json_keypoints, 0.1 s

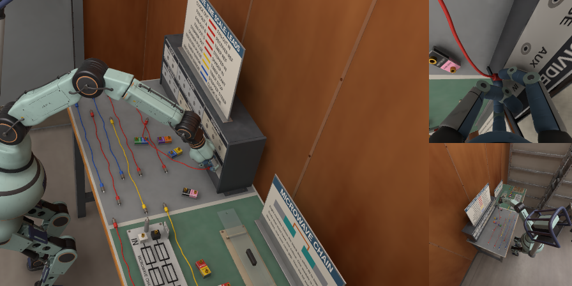R 623 -287 102, 47 -4 -88, 88 -9 47, 14, tips 0 24 96, 10 -1 142, -11 1 141. Base. Camera -19 -1400 1418, 36 64 -68, 92 -36 16
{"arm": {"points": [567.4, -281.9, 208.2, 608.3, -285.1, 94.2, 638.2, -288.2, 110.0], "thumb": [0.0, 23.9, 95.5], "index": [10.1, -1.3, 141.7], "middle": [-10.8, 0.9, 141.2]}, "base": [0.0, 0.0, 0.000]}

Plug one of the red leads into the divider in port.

{"arm": {"points": [566.3, -282.0, 208.5, 601.6, -284.5, 91.5, 642.8, -288.8, 113.3], "thumb": [0.0, 26.9, 98.5], "index": [18.1, 3.7, 140.7], "middle": [-18.8, 5.9, 140.1]}, "base": [0.2, 0.0, 0.000]}
